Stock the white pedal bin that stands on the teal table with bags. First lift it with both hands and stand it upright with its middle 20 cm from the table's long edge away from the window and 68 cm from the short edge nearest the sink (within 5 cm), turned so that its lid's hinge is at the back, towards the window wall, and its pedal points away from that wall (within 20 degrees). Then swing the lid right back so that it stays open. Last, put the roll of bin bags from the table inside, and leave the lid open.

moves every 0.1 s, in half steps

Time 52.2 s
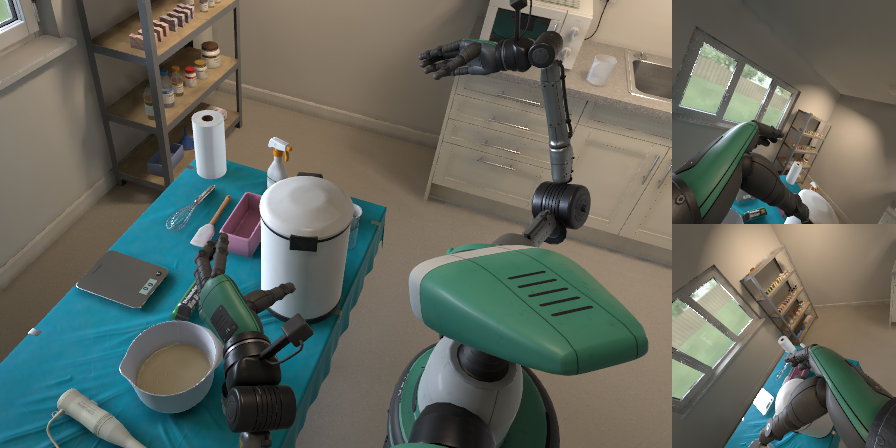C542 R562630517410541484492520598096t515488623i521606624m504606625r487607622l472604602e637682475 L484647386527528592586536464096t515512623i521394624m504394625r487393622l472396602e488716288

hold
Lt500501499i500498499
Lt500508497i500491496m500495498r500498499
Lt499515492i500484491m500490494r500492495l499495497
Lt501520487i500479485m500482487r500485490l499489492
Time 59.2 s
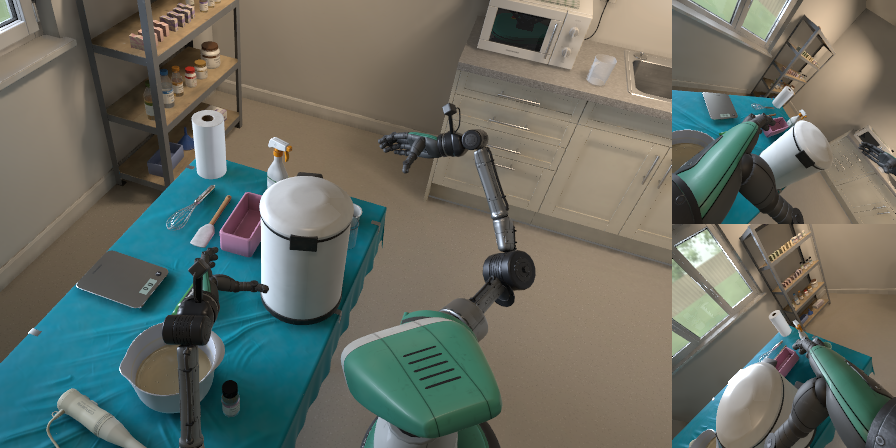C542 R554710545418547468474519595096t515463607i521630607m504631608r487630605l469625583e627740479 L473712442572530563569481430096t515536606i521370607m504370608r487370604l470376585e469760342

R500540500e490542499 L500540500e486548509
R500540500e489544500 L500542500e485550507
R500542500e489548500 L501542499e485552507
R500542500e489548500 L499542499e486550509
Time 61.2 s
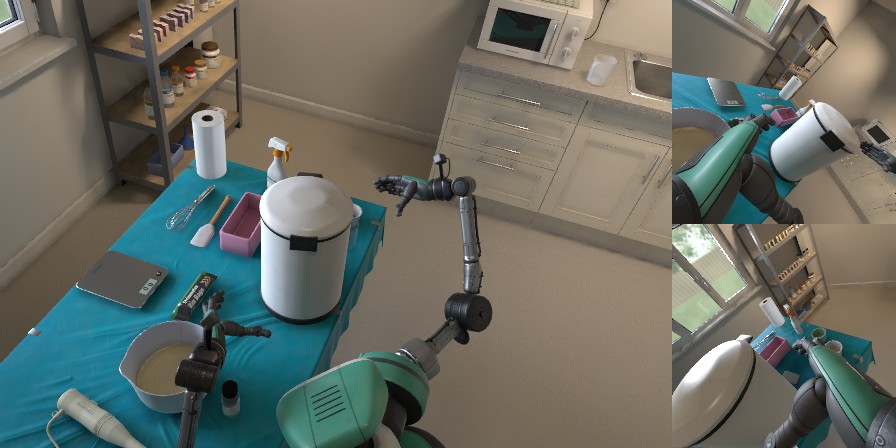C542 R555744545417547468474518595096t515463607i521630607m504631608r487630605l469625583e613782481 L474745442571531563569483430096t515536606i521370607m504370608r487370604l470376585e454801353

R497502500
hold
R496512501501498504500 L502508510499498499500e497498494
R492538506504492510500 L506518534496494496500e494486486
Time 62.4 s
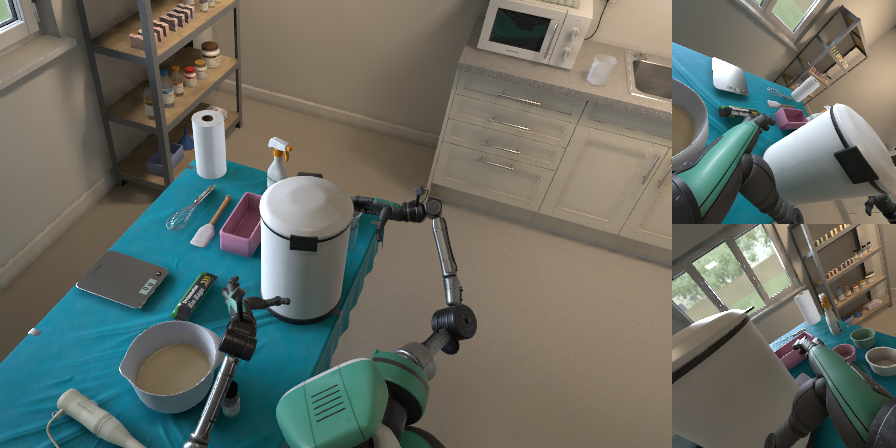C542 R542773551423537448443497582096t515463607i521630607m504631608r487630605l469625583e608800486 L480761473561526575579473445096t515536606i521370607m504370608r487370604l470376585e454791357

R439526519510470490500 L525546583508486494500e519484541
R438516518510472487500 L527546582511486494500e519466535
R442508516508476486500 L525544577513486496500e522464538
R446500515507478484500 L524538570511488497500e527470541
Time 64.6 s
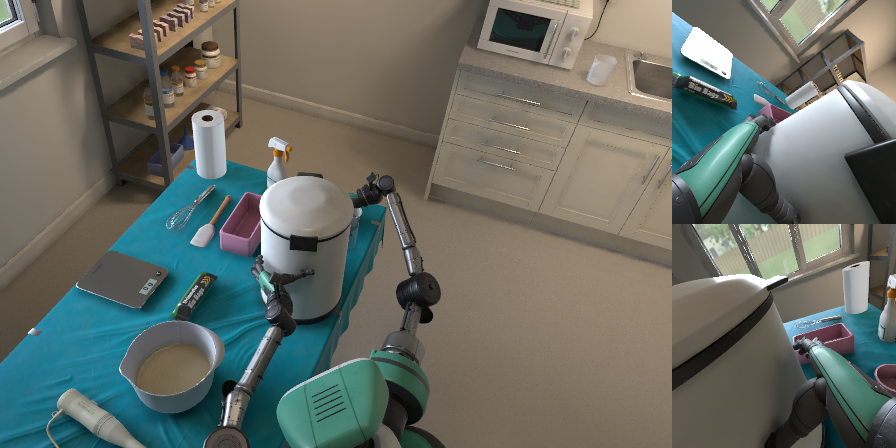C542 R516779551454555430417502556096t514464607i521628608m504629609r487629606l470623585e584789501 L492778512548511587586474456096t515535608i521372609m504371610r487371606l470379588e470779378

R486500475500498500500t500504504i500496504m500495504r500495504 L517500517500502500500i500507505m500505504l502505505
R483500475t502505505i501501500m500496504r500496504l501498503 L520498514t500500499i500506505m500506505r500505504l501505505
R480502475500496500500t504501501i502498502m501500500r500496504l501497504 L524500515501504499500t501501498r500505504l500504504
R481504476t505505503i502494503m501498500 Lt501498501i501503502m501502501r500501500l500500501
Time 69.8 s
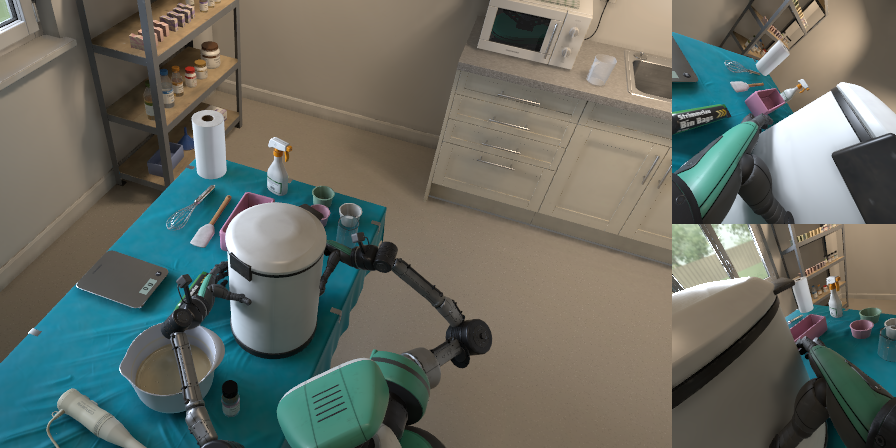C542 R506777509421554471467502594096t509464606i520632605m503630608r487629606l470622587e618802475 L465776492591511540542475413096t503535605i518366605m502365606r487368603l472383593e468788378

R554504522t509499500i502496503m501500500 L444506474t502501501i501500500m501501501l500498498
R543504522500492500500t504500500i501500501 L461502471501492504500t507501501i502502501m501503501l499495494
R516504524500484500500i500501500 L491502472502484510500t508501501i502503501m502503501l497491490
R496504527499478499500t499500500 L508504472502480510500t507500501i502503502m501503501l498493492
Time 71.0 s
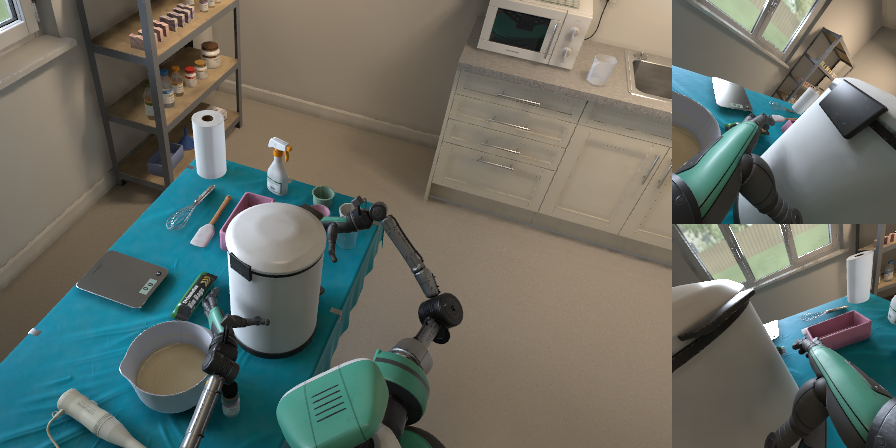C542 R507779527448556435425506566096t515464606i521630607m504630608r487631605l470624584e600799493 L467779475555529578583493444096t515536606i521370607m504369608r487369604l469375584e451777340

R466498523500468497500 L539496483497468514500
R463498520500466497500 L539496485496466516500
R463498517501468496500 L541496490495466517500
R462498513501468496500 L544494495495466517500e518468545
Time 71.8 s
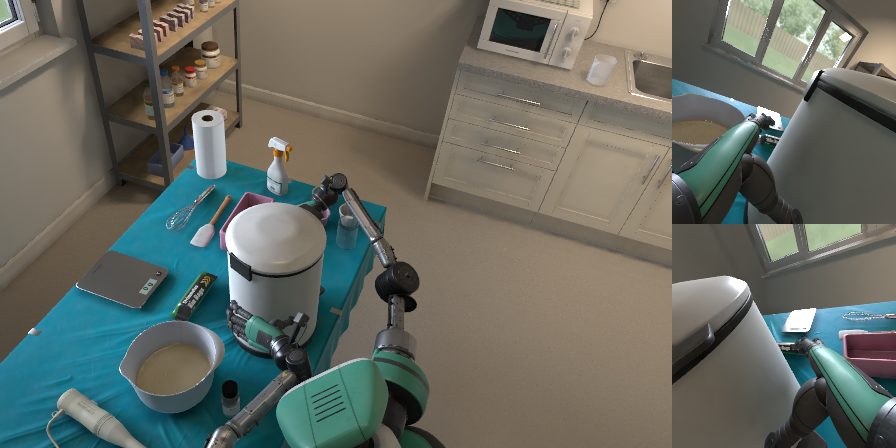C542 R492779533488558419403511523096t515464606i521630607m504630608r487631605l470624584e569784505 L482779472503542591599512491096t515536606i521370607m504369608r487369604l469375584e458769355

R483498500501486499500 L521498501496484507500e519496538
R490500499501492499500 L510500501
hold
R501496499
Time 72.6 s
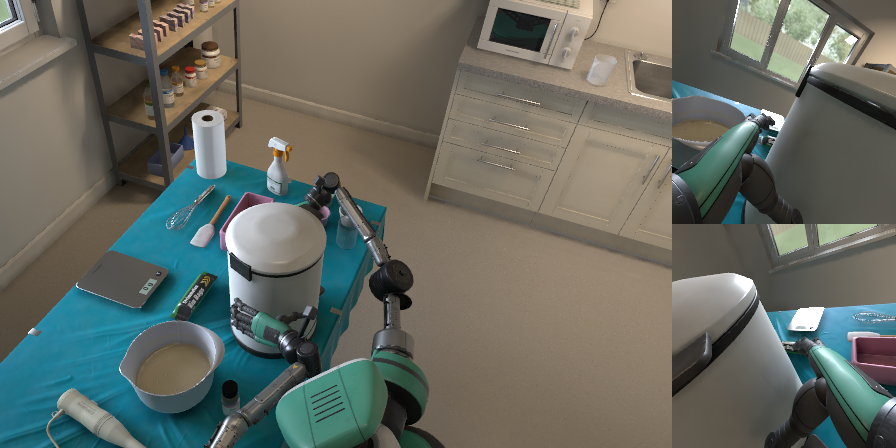C542 R490779529492558419402511518096t515464606i521630607m504630608r487631605l470624584e564783505 L483779476499544590599513495096t515536606i521370607m504369608r487369604l469375584e461766361

R494498466 L498498534e514488517
R494498469t500504505i500494505m500495505r500494505l502495506 L503498528t500496505i500506505m500505505r500505505l501504504e513498521
R495500470 L505500527e510504521
R497500472499498499500t501505504i500499500m500495504r500495504l501495505 L507502524500502500500t500496504i501501500m500506504r500506505e510504518
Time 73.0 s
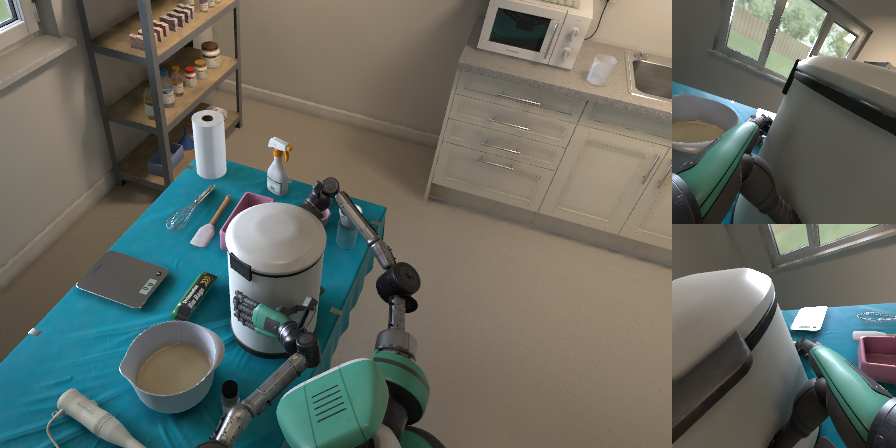C542 R490779524492559419402512519096t510465608i519630607m504627612r487625609l471620590e569785505 L483778480500544590599513494096t511534609i518369607m504373612r487373609l470379587e464765365

R494502469500496500500t504504503m500494504r500495504l501495505 L506504525t503499500i502504503m500501501r500506505l501501502
R491504472t506503502i502494504m501497501l500498502 L507506527t504495503i503507505m501503501l501503504
Rt507506504i503491506m502495502 L507506524
R493504476 L506506523500500503500r500502501
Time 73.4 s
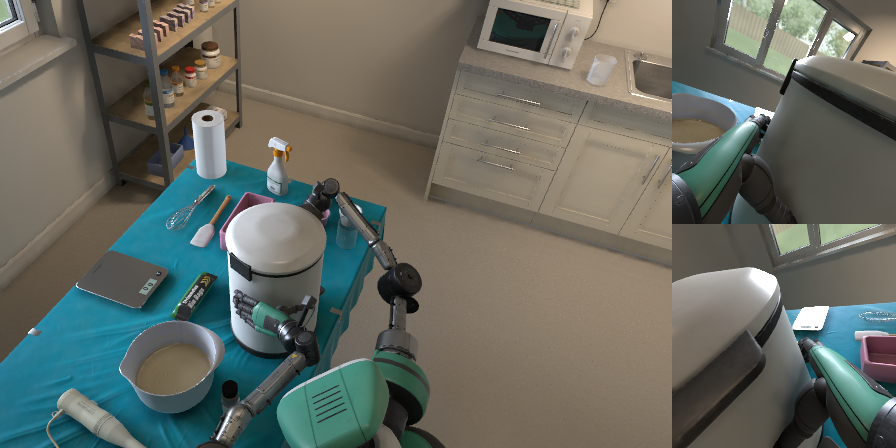C542 R490778523492558419402512518096t507466608i517632605m501630610r487622612l472616593e570785505 L484778481501544590599512493096t509534608i518368605m502371610r487377612l471382591e464766365

Rl500501499
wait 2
R491502477 L506504523
R491494475 L507496524
R491484472501496501500 L507486527e520482517
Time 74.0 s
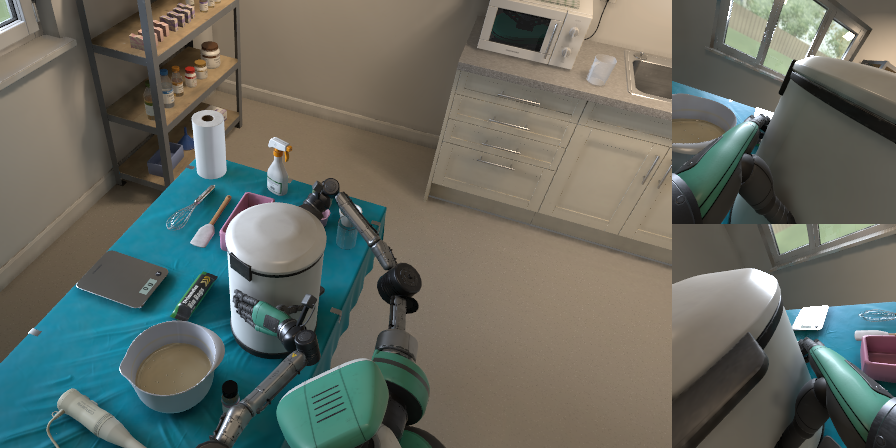C542 R490778523492558419403512519096t504466607i516632604m500630610r487622612l472616593e570785505 L484778482501544590599512493096t506534608i516368605m501371610r486377612l472382591e464766365

R491474472 L507476527e524468512
R493460468503494506500 L509462525e528464514
R495448465 L510452521503502506500e527464510
R498446462 L513448515e528460505
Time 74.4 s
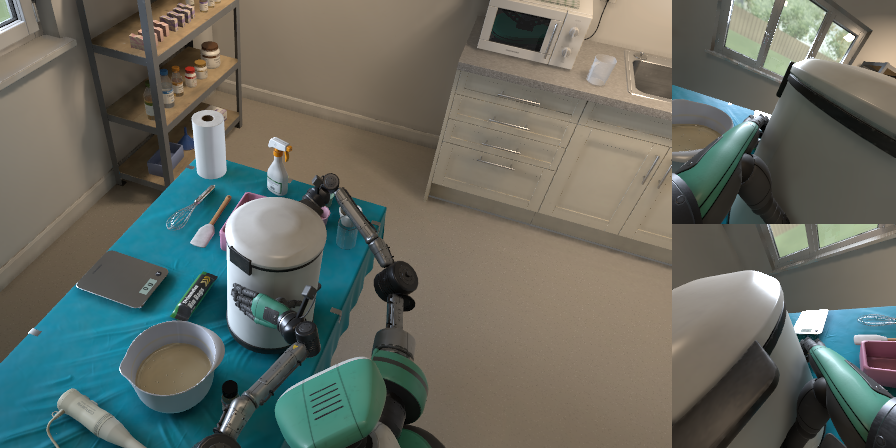C542 R489773523491558419403511519096t497467607i514633603m499632608r485624611l472616593e568784505 L483772483500544590599513494096t499533607i514367604m500370609r485376611l471382591e467759365

R498448462503494506500 L513452515503504506500e528462505
R498450465504492507500 L512454517503504508500e524474510
R497452466504492507500 L510456518e519486512
R503496494500500500500 L503498494500500500500
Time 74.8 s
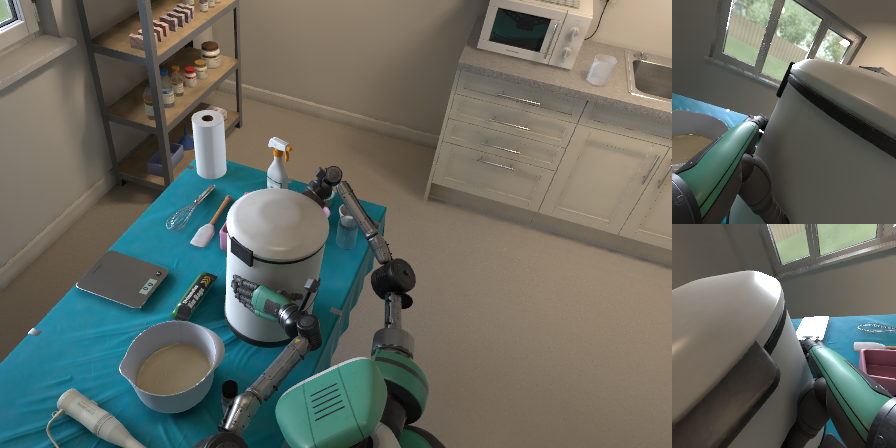C542 R489766523489558419402508520096t498467607i515633603m499632609r485624611l472616593e566781505 L483765483499543590599515494096t500533607i515367605m500370610r485376611l471382591e470753363

hold
hold
hold
Ri504491507
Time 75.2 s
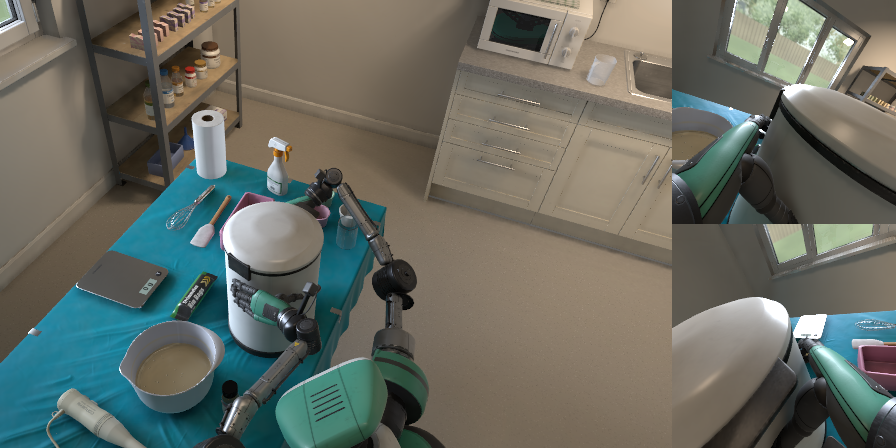C542 R489768524488557419403510521096t507468609i517633604m501629610r487622612l472616593e567782505 L482768482498544590599514495096t508534609i516369606m502372611r487378613l471382592e469754363

Ri503492506 Li503507505
R504494499t503501501i502497503m501498501 L508494494t502498501i502503502m501501500
R504494515t500499500i500499500m500501500l500501500 L505496477t500500499i500499500m500499500r500499500
R502506524493496504500t499498498i500500499m500502498r500501499l500501499 L504508473504502499500t499502498i500498499m500499499r500498499l500499499e486502478
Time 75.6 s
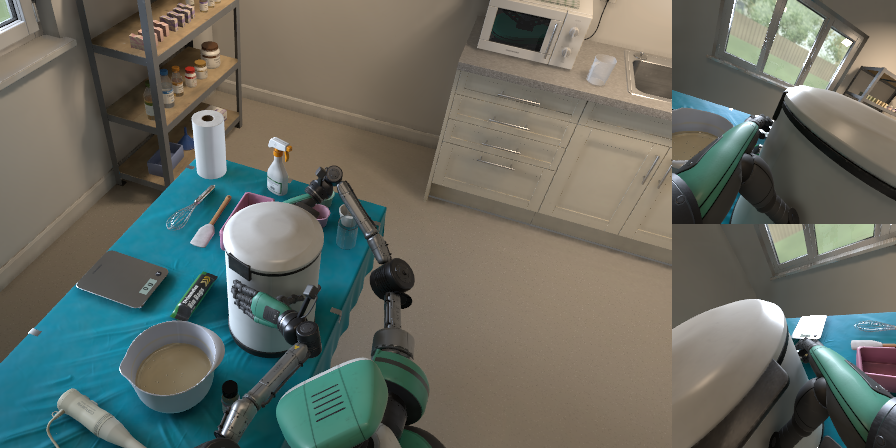C542 R489767526489557419402509520096t509468610i517631605m502629611r487621612l472616593e565781505 L483767479499543590599514494096t510533609i517368606m503372611r487378613l471382591e468754361

R496524524479494507500t499496496i500501499m500504496r500504497l500503497 L501526479508500494500t499503497i499498498m500497498r500498498l500498498e484508482
R490538519472492509500t503497497i502500501m501502498r500508493l498507492 L498538490508500491500t502503497i502500499m500498497r500493493l498494494
R487538513470492510500t505498499i503499502r500508493l498507492 L499536496508500491500t504502499i503502501m501499498r500493493l498494492
R492532509472496509500t505499500i503498502m501499500l498506494 L500530497508500491500t505501500i504502501r500494495l498495495
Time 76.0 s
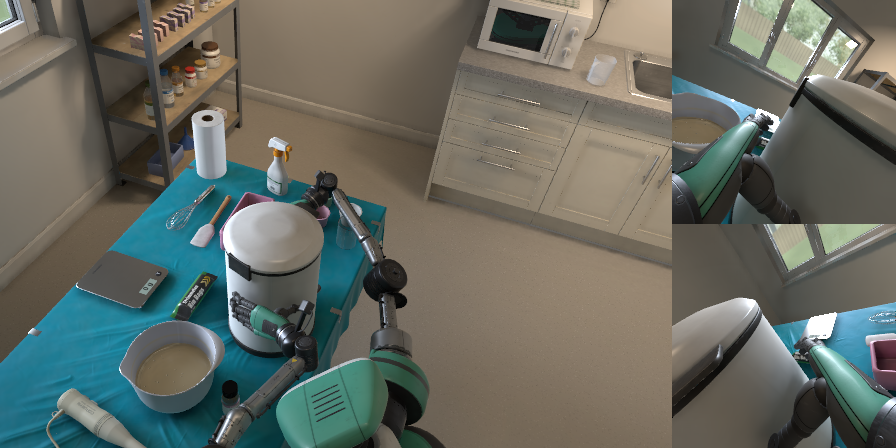C542 R487775529490538408401506513096t512464607i519631606m503631608r487630605l470624585e560783505 L483775477502537593599509495096t512536606i519369606m503370608r487371606l470377586e465757359

R494524506477496506500t504499500m501499500 L503524497507500493500i502502501l499497496
R497514503487498504500 L501516499504500496500i501501501
Lt501500500
Li501500500
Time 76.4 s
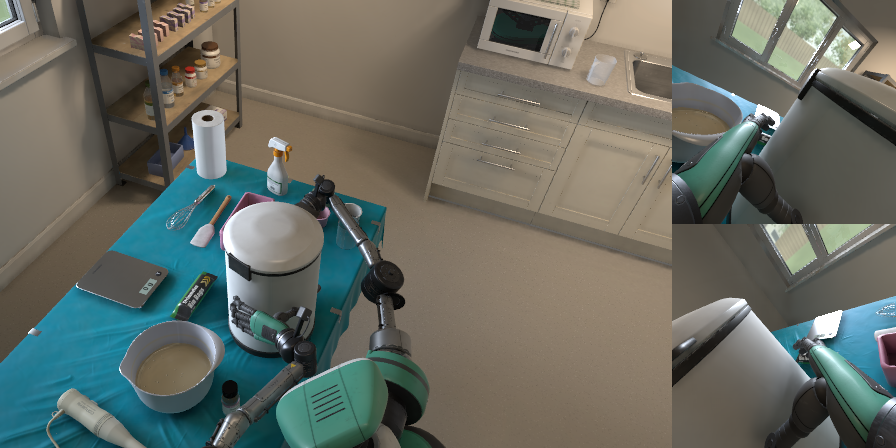C542 R487777530490530405401504511096t515464607i521630607m504630608r487631604l469624585e559785505 L483778477502534594600506495096t515536606i520370607m504370608r487369605l469375583e463760359

R501498499500500500500
hold
hold
R497500494499500499500 L497500506
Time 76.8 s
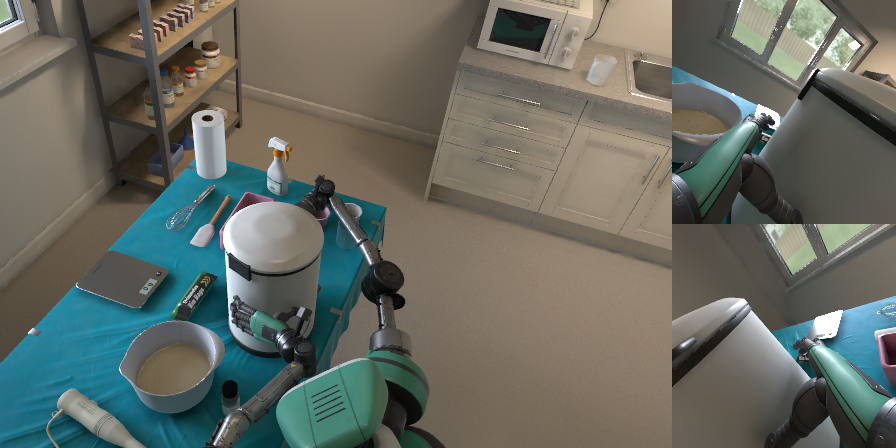C542 R487777530490530405401504511096t515464607i521630607m504630608r487631604l469624585e559785505 L483778477502534594600506495096t515536606i521370607m504370608r487369605l469375583e463760359

R494504486497502497500 L492504511501498499500
R493506482 L493506516e507500513
R495502479t500501501i501498502m500499501r500499501l501498502 L497502520t500499501i500501501m500501501r501502501l500501501
R498498476500498500500t500505505i501494505m500495505r500495504l502495506 L503498520t500496505i500505505m500505505r501506505l501504505
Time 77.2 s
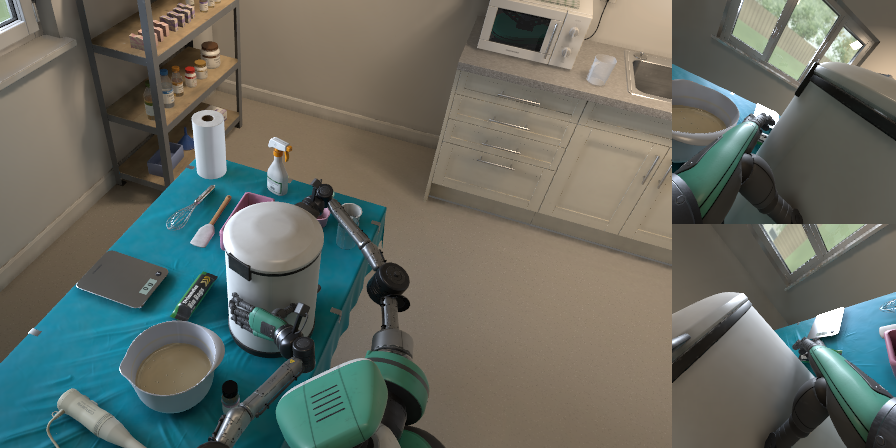C542 R485778526490529405401505512096t515464607i521629608m504630609r487630605l470622588e563787505 L482779481502534594600505496096t514536606i521371607m504370609r487370606l469376584e465761362

R501498476i500494505r500495504l502495506 L504498518e504512518
R498500476500498500500t501500499m500495504r500495504l501495505 L504498518500502500500t502500499i500501500m500505504r500505504e499524518
R494500472500498500500t502502501i500497502m501498501r500494505l500498502 L505500524t503498501i501504502m501501500r500504504l501504504e500524520
R494502472t503506504i501494503m501497501 L506502523t504494504i502507504m501503500l501504504e506516523
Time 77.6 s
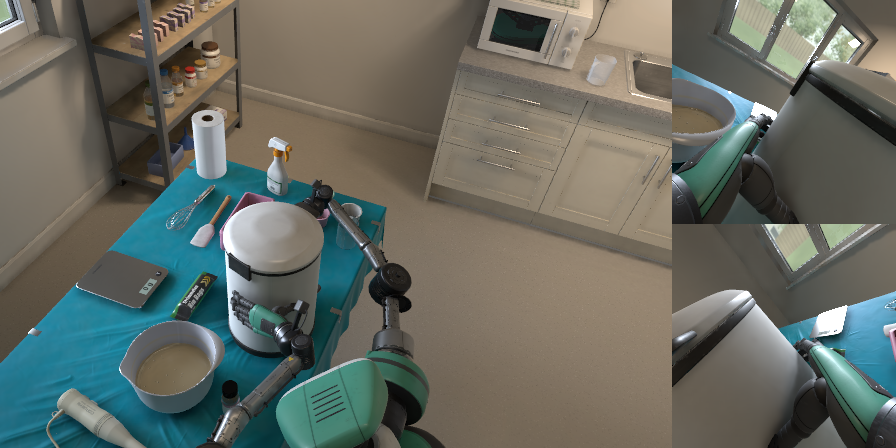C542 R486778524491529405401506511096t511465607i520630608m503629611r487624610l472617593e564787505 L482778482504534594600505494096t510536607i519369606m502371610r487376611l471381590e464764363

R495502473r500499500l500501499 Lr500501501
Rr501498501 Lm502504502r500504501
Rr501499501
Lr500502501
R495500473 L505502521
R494498472501500501500 L506498523
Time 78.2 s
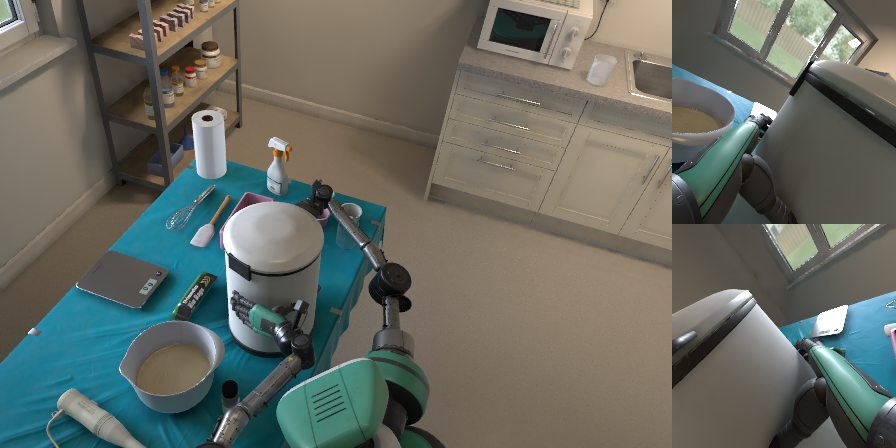C542 R486778524492529405401506510096t511465608i520630607m503629610r487626610l472617593e564787505 L482778482504534594600505494096t510535607i519369606m502371610r487376611l471383592e463765363

R495490470 L505490524
R494480469501500504500 L505480524503498503500
R495468468 L505470524
R495458468 L507458524
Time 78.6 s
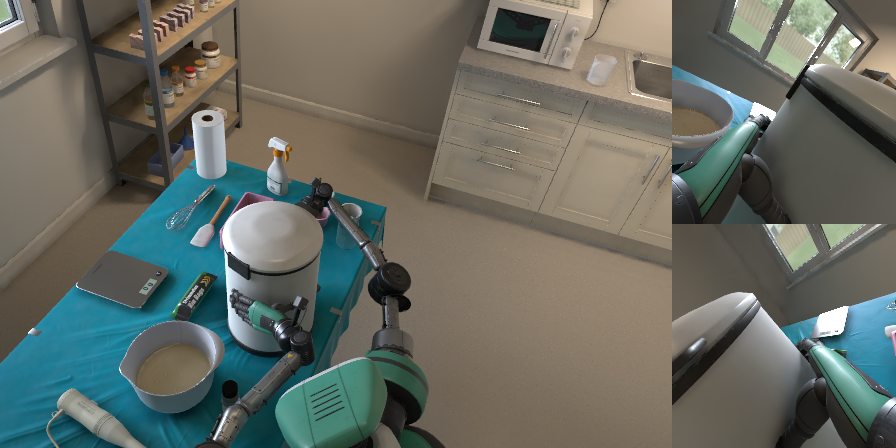C542 R485776524492529405401506510096t503466607i517631606m501630610r486627609l472617593e564787505 L482776483504534594600504494096t501534607i516369605m501370609r485375610l471383592e464765364

R497448466 L509448520503498506500e521480518
R500446463502498507500 L510448515e526468514
R498458465 L510462515e524470512
L509476517503500503500
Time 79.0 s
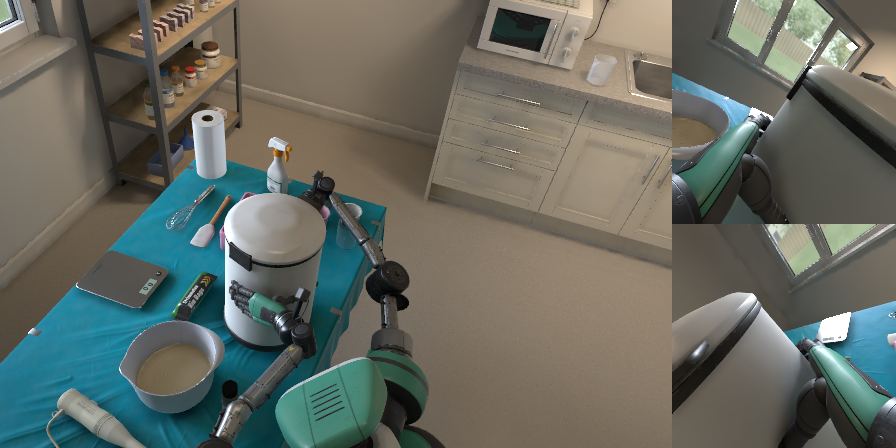C542 R485769524491529405401504511096t499467607i517631606m501631609r486628609l472617593e563785505 L482769483503534594600506494096t498533606i516368605m501369609r485374610l471383592e466760363

hold
hold
R501478465501502501500 L504482515501504501500
R504472462501508501500 L499474513501510501500
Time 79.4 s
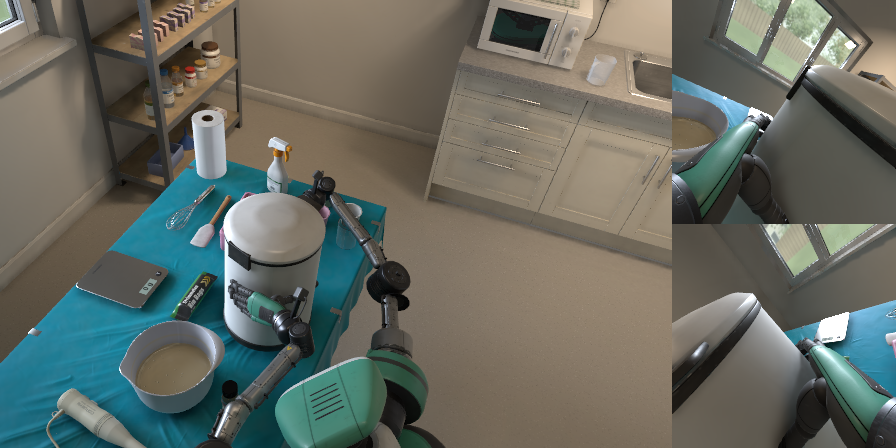C542 R485769524490528405401505512096t499467607i517631606m501631609r486628609l472617593e563785505 L481769484504534594600506493096t498533606i516368605m501369609r485374610l471383592e465760362

R504468459501514501500 L493470510503516500500
R502470455501516501500 L492472509503518500500
R504470453501520499500 L489474509503522500500
R505472452501522499500 L489474509501526499500e488508483
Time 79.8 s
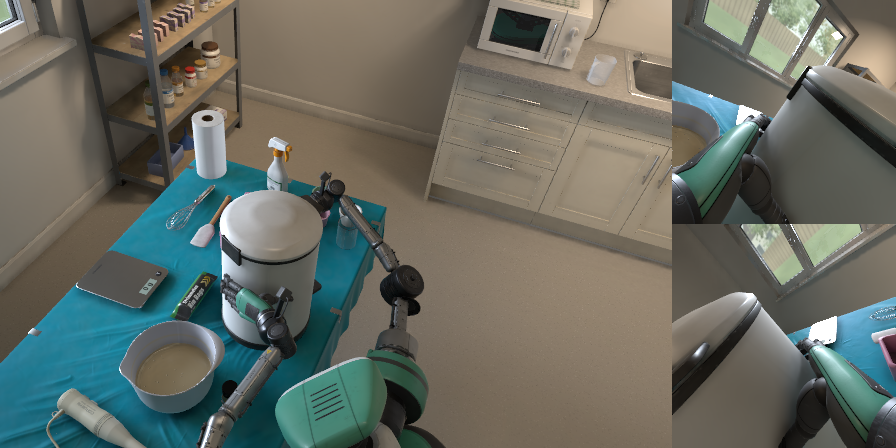C542 R487765522476529407404506527096t499467607i517631606m501631609r486628609l472617593e573787504 L476765482520534592597504478096t498533606i516368605m501369609r485374610l471383592e461762356

R505474449501524499500 L489476509501528499500e488508480
R504478445501526499500 L490478510503528500500e490510485
R504478445500528500500 L493480510503530500500
R502482443500528500500 L496482510503530500500
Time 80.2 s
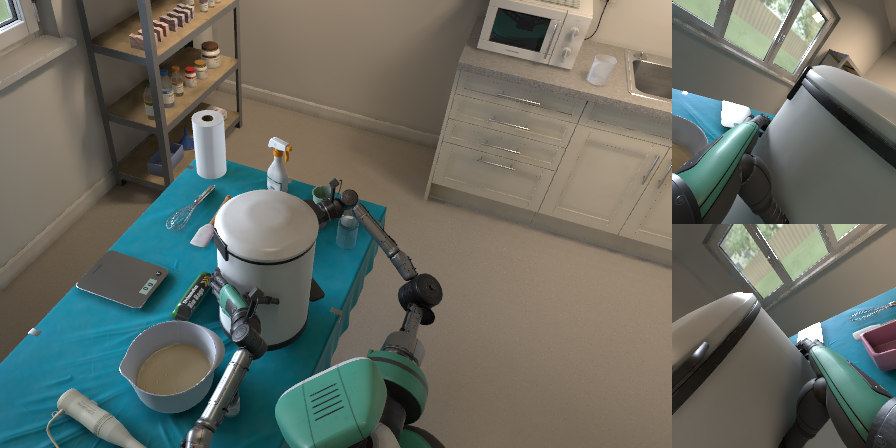C542 R488764518457529414412508546096t499467607i517631606m501631609r486628609l472617593e586790501 L470764481538534586591502458096t498533606i516368605m501369609r485374610l471383592e457765349

R499488443500526500500e551522480 L497484511503530500500
R495488445500526500500 L497482514504530501500
R495488445500528500500 L497482514504528501500
R496488443501528501500 L500482514504528501500
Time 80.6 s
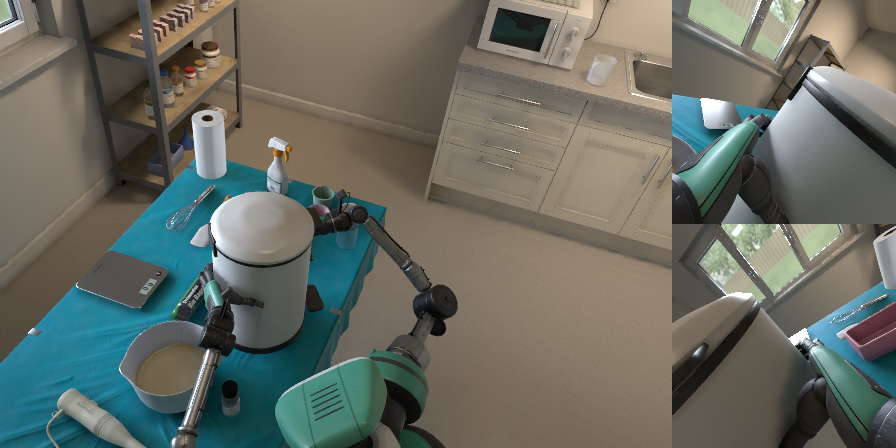C542 R489764514441528425423508564096t499467607i517631606m501631609r487628609l472617593e597795495 L464764481556534576580502440096t498533606i516368605m501369609r485374610l471383592e455769347

R495488442503528500500 L502480516504528501500
R492488445501528499500 L502482518503526503500
R491490446500528500500 L503486520501526501500
R491490446500528500500 L507490518501526501500
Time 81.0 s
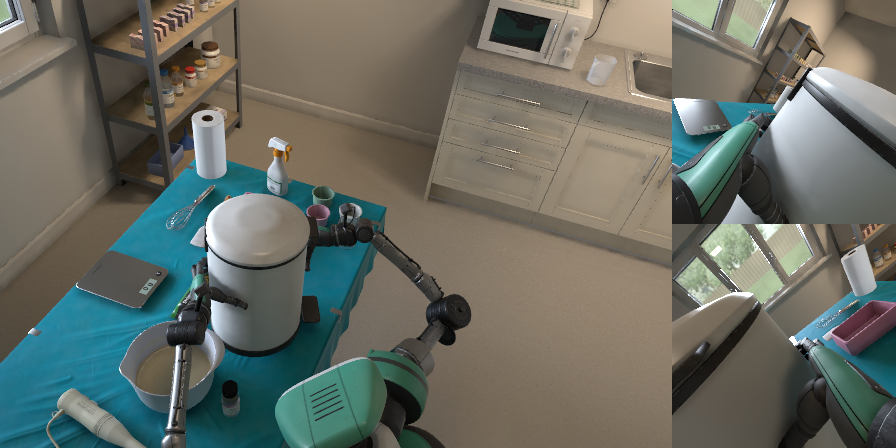C542 R490764508426528439438509578096t499467607i517631606m501631609r487628609l472617593e605796489 L459764482570534563566502425096t498533606i517369606m502370609r486374610l471383592e454780354

R491494446501528501500 L510492518501526501500e522512555
R489496448501528501500 L513494518501526501500e528494555
R488502449501526501500e521486481 L516496518501524501500e530486555
R487504454501522501500 L521502518501522501500e532484551
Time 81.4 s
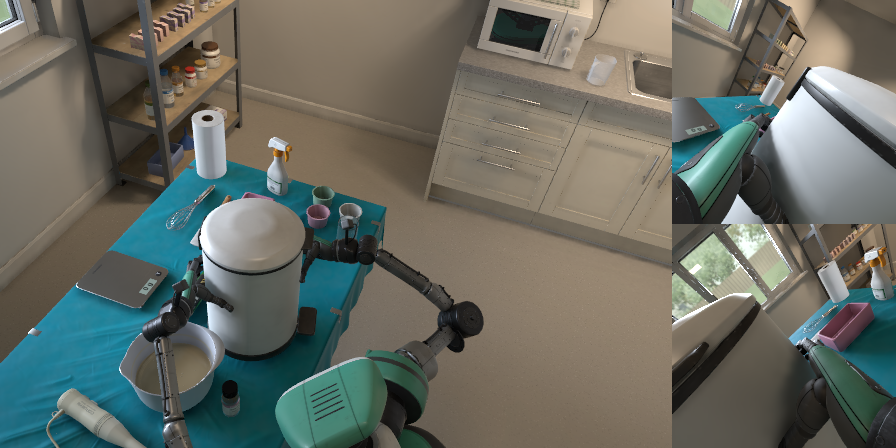C542 R490766503416528454454508588096t499467607i517631606m501631609r487628609l472617593e612795483 L454766483581534548550502414096t498533606i517369606m502370609r486375610l471383592e459783365

R487514462501518501500 L526510517501516501500e525488538
R487518468501512501500 L530514515501512501500e517494522
R487518473 L536512512e504500507
R487518479t512503504i503494505m502495503r501497502 L537512511t512497504i503506505m502504502r501502501e496506496
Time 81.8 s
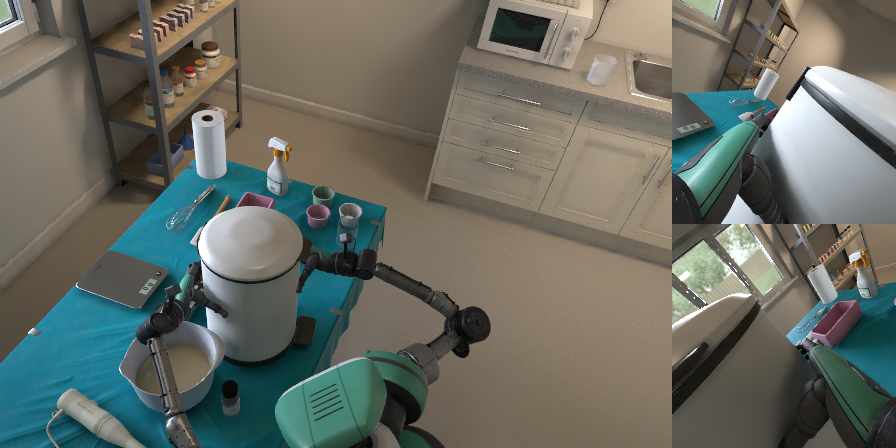C542 R490771501413528460460508591096t499467607i517631606m501631609r486628609l472617593e616795479 L453772483584534542544502410096t498533606i517369606m502370609r486375610l471383592e462782370

R491520483503502500500t504501502i501498502m501498501r500499501 L531514508503500503500t504499502i501502502m501501501r500501500e491508489
R498524487t500499500i500500499m500500499r500500499 L521518504504498504500t500501500i501500500m500499500r500499500e490512487
R511514497504502501500t502498499m501501499r501501499l500501499 L501512496t503502499i501501500m500499499r500499499l500499499e493510490
R527512510t501498498m500501499r500501499l500502498 L481510490503496503500
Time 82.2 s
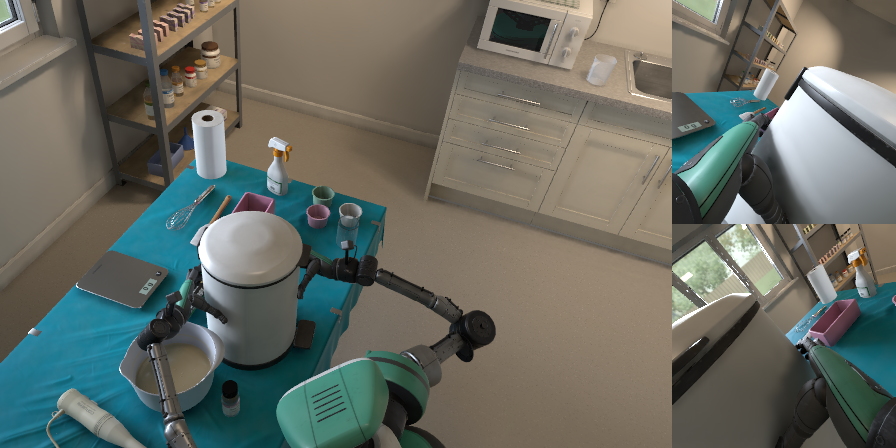C542 R491776500413529461461506592096t499466606i518632605m502633608r486629607l472617592e618795476 L453776482584534542544504410096t497534606i517367604m502368608r486373609l471382591e461784368

R543510522i500499501 L457510484t501501498
R554504525503500500500t505498499i501499501m501500500r500503496l499504495 L443504472501496501500t503502499i500501501m501500499r501498498l499497497
R552500512510494501500t509499500i502499501m502498500r501502497l498505494 L444500463500496503500t510502500i502501501r501495495l498494493
R547496501520486503500t511499500i503499501 L449498455499494507500t513501501i503501501m502501500r501496496l498494494
